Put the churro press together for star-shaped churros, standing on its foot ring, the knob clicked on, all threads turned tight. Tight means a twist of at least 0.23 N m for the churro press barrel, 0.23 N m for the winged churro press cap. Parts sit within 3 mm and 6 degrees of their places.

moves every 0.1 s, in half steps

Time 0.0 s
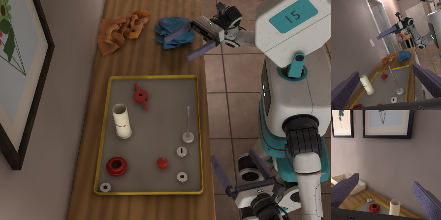C550 R500752530420507441442509581128e566808611 L543770427465507593591525533128e610825381

hold
R500494500 L500494500
R500480500e500482500 L500480500e500482500
R500468500e503468500 L500468500e500466503
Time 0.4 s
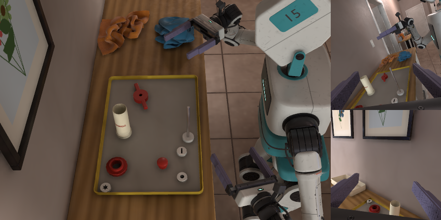C550 R500748530420507441442509581128e566806611 L543767427465507593591525533128e609823381

R500466500e504464501 L500466500e502464504
R501476498e502474501 L500476500e502474501
R500490500 L500490500e502488501
hold
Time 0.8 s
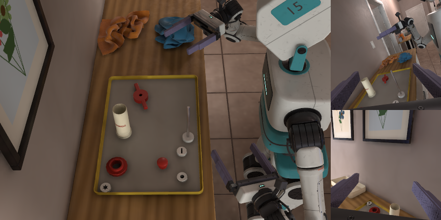C550 R500744530420507441442509581128e566801611 L543763427465507593591525533128e610817381

hold
hold
B501500504
B502500514
B504500528
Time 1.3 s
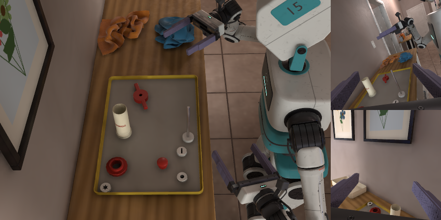C550 R499744528421507440440509580128e564801610 L544763426463507593591525534128e611817381

R500500497 B506500542
L500500497 B508500553
R500500497 L501500498 B509501561
B510501567
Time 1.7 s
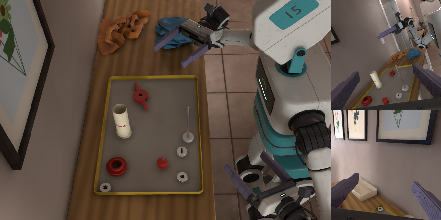C550 R493744509431507428428509569128e543801601 L552763416449507586584525548128e626817382

B511501571
B511500572
L500500500 B510500569
B509501563
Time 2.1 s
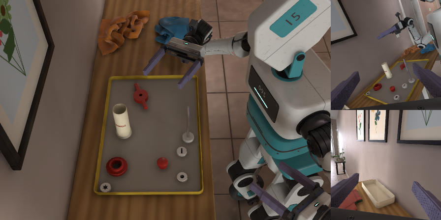C550 R488744481448507415415509552128e517801582 L567763403431507572571525565128e646818387

B509501555
B507500545
L497500500 B505500533
B503500519
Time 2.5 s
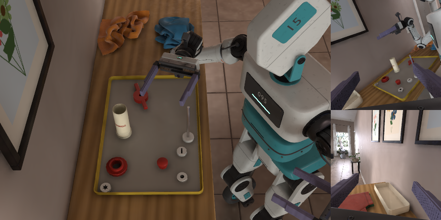C550 R488744462461507408408509539128e502801566 L577763397422507562561525575128e658818392

hold
R499500502 L499500502
hold
hold
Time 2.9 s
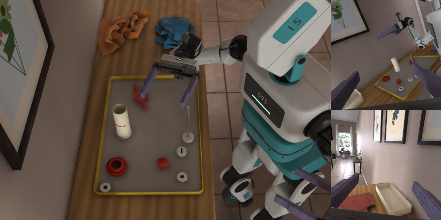C550 R488744462462507408408509538128e502801565 L578763397421507561561525576128e659817392

R500500500
hold
hold
R479532492508500499460
R458566483517498497460
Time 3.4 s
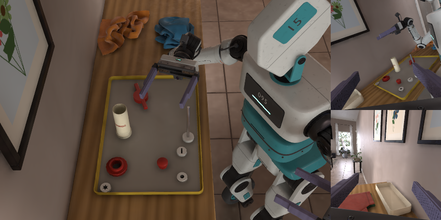C550 R486747461462510408408508539128e502801566 L578763397421507561561525576128e659817392

R446584479522496496460
R442590478525496496500
R442592478526498494500
R442592478525498496460
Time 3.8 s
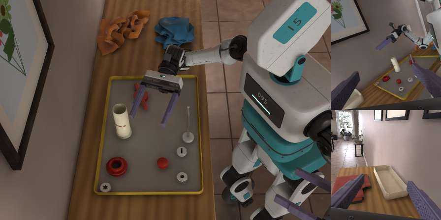C550 R474766456466528410407504537092e504803567 L578763397421507561561525576128e659818392

R442592478525496496460
R442592478525496493476
R441592480523496495500
R442592478525496496500
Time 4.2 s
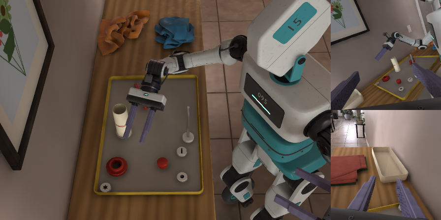C550 R461787451470545416406502534049e502803563 L578763397421507561561525576128e659818392

R443592479525496496500
R443590479523496495500
R442590481525494493500
R442590481525494493500
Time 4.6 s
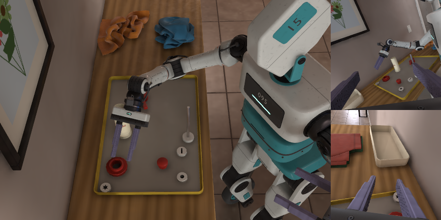C550 R448808446477562425404500529049e498801554 L578763397421507561561525576128e659818392

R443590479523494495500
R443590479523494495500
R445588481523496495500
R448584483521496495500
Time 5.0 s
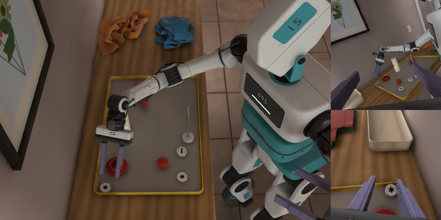C550 R435828442484575436403500524049e495797539 L578763397421507561561525576128e659818392

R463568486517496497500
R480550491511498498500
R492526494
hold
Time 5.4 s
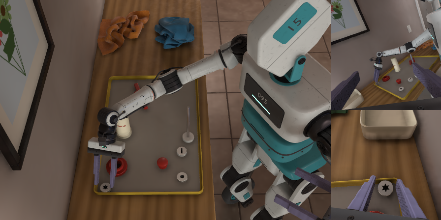C550 R430840440488581443402500522049e494794528 L578763397421507561561525576128e659818392

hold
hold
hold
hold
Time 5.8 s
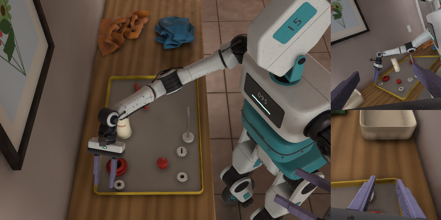C550 R430840440487581443402500522049e494794529 L578763397421507561561525576128e659818392

R518502506502502501513
R539502511503502500500e508528530
R548504512504504498500
R546508511504504498500
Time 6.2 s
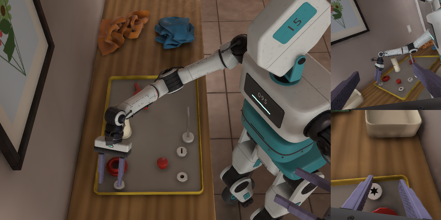C550 R437840441486582445403500524062e495798534 L578763397421507561561525576128e659818392

R535514505503502500500
R519520504
R510526500
R502526497501500498460
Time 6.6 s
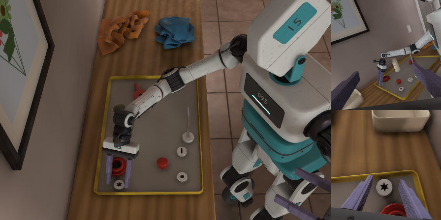C550 R442844442485583446403499525062e497802538 L578763397421507561561525576128e659818392

R501516498501500498460
R500504500500500500460
hold
R500500500500500500460
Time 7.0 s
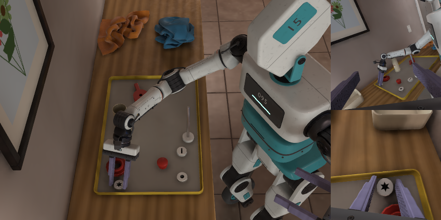C550 R442846442486583446403500526039e497802537 L578763397421507561561525576128e659818392

R500500500500500500461
R500496500500502500500
R498476506505514496500
R494454515509530491500
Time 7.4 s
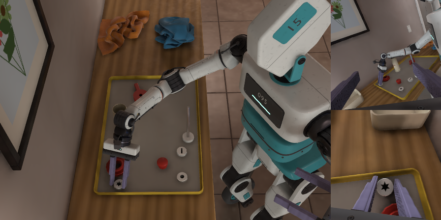C550 R442844443484584448405501530039e497801537 L578763397421507561561525576128e659818392

R488452541513550489500
R481464568516566487500
R477476581514570490500
R479488578511566495500e499500512
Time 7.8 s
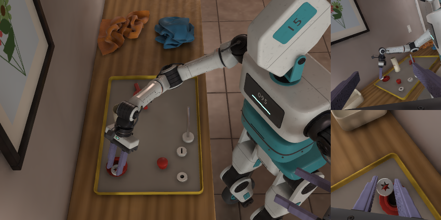C550 R438836456471590467428503569039e495797539 L578763397421507561561525576128e659818392

R485506556508550499500
R492516529506532499500
R497512510503516500500
hold
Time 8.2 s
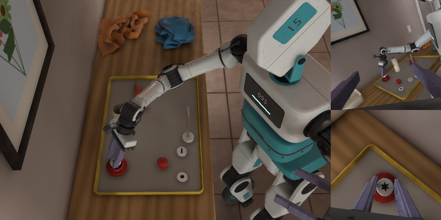C550 R436837464465591480449500586039e495799540 L578763397421507561561525576128e659818392

hold
hold
R500506500
R502512501
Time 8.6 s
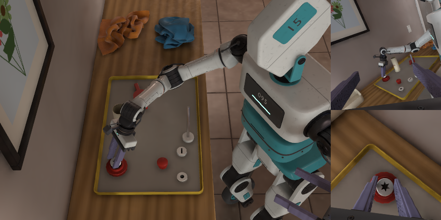C550 R436838464465591480449500586039e496799540 L578763397421507561561525576128e659818392

R502512501
R498508499
R497504498
R497502498499500502500
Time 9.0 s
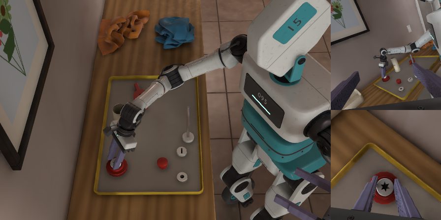C550 R436840464465591480449500586039e496800540 L578763397421507561561525576128e659818392

R497502498494500508500
R500504500491500516500
R502502501489500519500
R503502502487500518500
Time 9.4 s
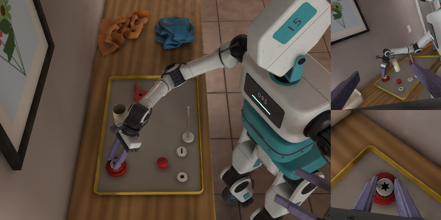C550 R436840464454585473449500586039e498803546 L578763397421507561561525576128e659818392

R502502501492500511500
hold
R500502500
hold
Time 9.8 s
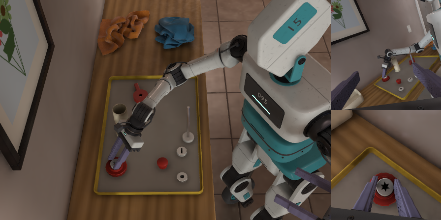C550 R436840464452583471449500586039e500805549 L578763397421507561561525576128e659818392

R500502500500500500519 L495502504500500500478
L472514515500498497500
R500498500501498498500 L445528525500496493500
R502480501504494501500 L426538536500496490500
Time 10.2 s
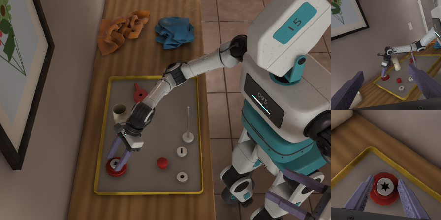C550 R436840464452583472448499586058e499805549 L569767401420510560560522577106e659818393

R505456506509488501500 L417544541500496490500
R521446525523468499500 L416546543500494490500
R538446547537446499524 L414546542498494489500
R549448559542432500500 L413544544498494489500
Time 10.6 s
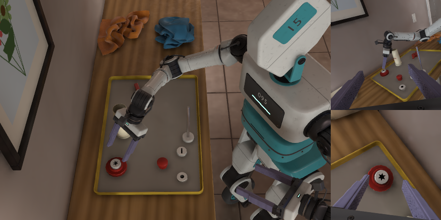C550 R443828471459588476425483564082e496797552 L550777410420517557560518578106e657817390

R551450566546424498500 L413544544501492488500
R542450569545418495500 L414546542500492490500
R529450570540416492500 L412546541498492489500
R513452571537416489500e490440527 L412546541498492489500
